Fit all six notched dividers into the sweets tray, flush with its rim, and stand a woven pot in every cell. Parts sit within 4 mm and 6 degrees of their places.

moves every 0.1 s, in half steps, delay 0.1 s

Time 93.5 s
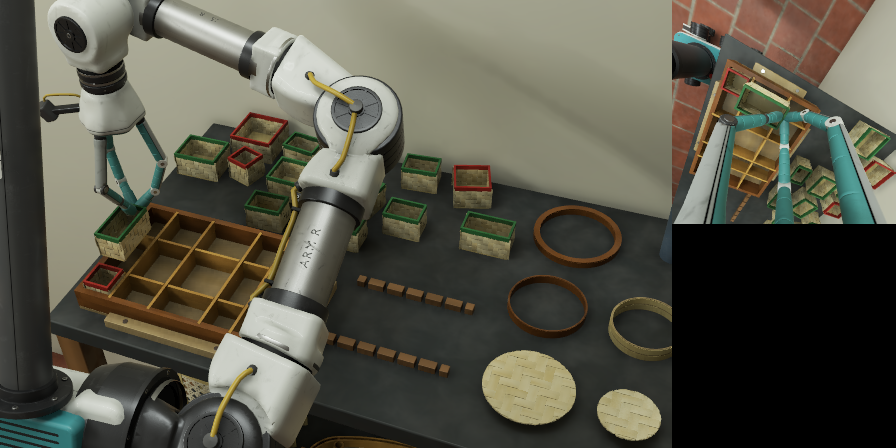C541 R418705496500600500538500592000t500492699i504503699m496503699e498651463

R497500499
hold
hold
R498506501
R498516501498502501500
R498524501
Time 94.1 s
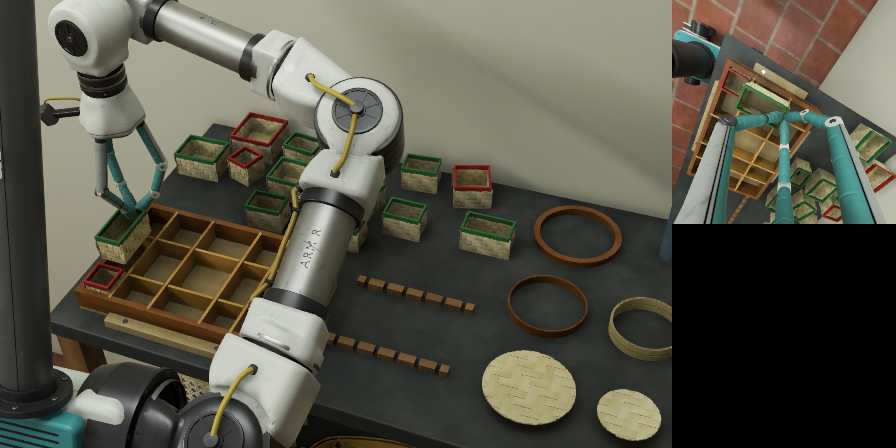C541 R418707496500600499539501592000t500492699i504503699m496503699e498652463

R498526501
R497528499497500499500
R497530497
R497532497
R497530499500500500500
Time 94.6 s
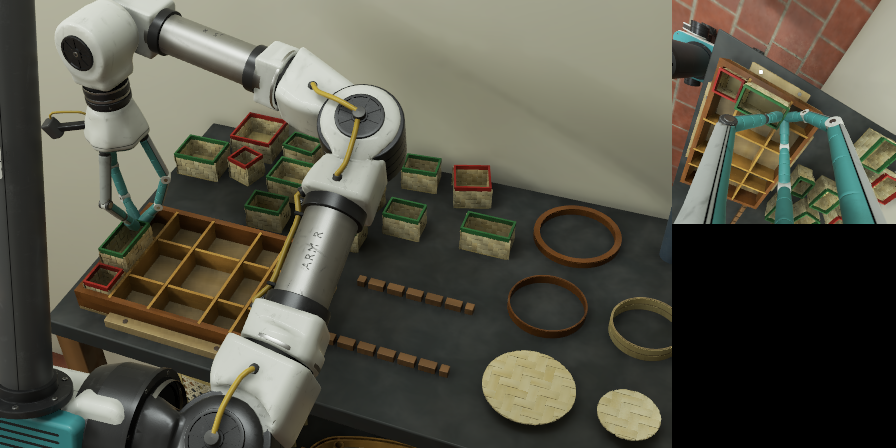C541 R418713496500600498539502592000t500492699i504503699m496503699e499656465

R497522499
R497512499
hold
R497500499
hold
hold
